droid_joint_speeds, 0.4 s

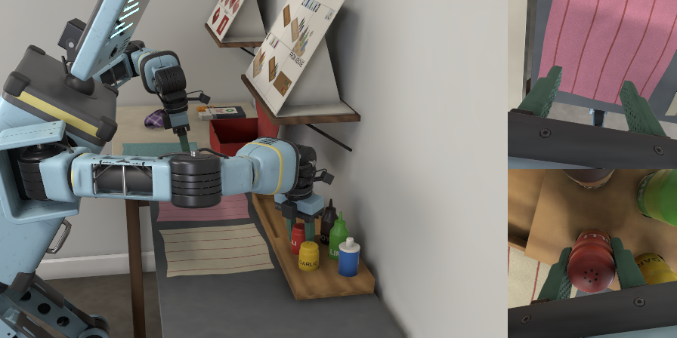R joints 128 35 -103 80 97 -74 8, 625 -207 68, 11 9 -99, 60 -80 0, 41. L joints 143 59 -99 137 -85 87 -103, 392 231 147, 18 1 -98, 0 -100 -1, 66. Torso joints 353. Base. Camera 259 -1633 798, 16 92 -35, 99 -17 1

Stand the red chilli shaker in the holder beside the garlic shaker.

[-0.05, 0.00, 0.00, -0.01, -0.03, 0.04, 0.00, 0.72, 0.00, 0.00, 0.00, 0.00, 0.00, 0.00, 0.00, 0.40, 0.000, 0.000, 0.000, 0.000]
